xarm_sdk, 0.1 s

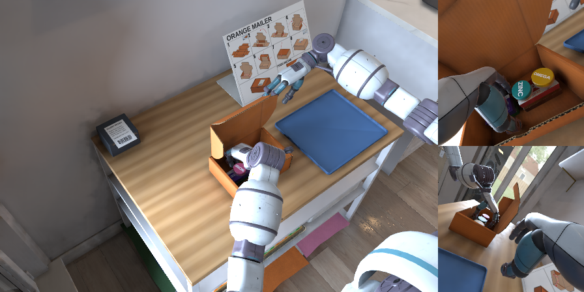R 796 -243 924, 6 42 -91, 9 90 42, 67, tips 21 15 153, 30 102 155, 6 102 155. L 675 16 823, 0 0 -100, -100 0 0, 73, tips 21 -11 153, 30 -104 155, 6 -105 154. Base. Camera 102 578 1996, 48 -38 -79, -61 -80 1
right.set_servo_cartesian([795.7, -243.2, 923.6, 155.0, 0.7, 173.9])
right.set_gripper_position(479)
right.move_thumb(21.3, 14.5, 153.1)
right.move_index(29.6, 102.5, 155.1)
right.move_middle(6.2, 101.6, 154.7)
left.set_servo_cartesian([675.2, 15.9, 822.8, -179.8, 0.1, -90.0])
left.set_gripper_position(523)
left.move_thumb(21.4, -11.0, 153.3)
left.move_index(29.9, -104.1, 154.8)
left.move_middle(5.8, -105.1, 154.4)
base.move(0.0, 0.0, 0.0)

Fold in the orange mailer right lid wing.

right.set_servo_cartesian([790.5, -215.4, 919.6, 155.1, 0.7, 173.9])
right.set_gripper_position(421)
right.move_thumb(21.3, 18.5, 153.1)
right.move_index(29.6, 98.5, 155.1)
right.move_middle(6.2, 96.6, 154.7)
left.set_servo_cartesian([674.6, 17.6, 809.6, -180.9, 0.4, -90.0])
left.set_gripper_position(549)
left.move_thumb(21.0, -10.5, 153.4)
left.move_index(30.0, -108.9, 154.8)
left.move_middle(5.9, -106.8, 155.4)
base.move(0.1, 0.0, 0.0)
